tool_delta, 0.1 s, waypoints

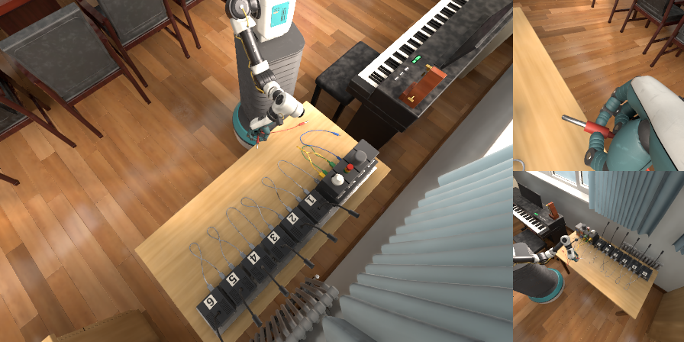R 3 1012 521, -4 90 -43, -100 0 10, 1, tips 18 34 106, 18 57 108, 7 45 63, -10 42 56, -22 42 51. Base. Camera 1199, 0 94 35, 100 0 0

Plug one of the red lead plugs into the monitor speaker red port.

R500500500500500501499t501505498i501495497m500500500r500499501l501499501 B500500502
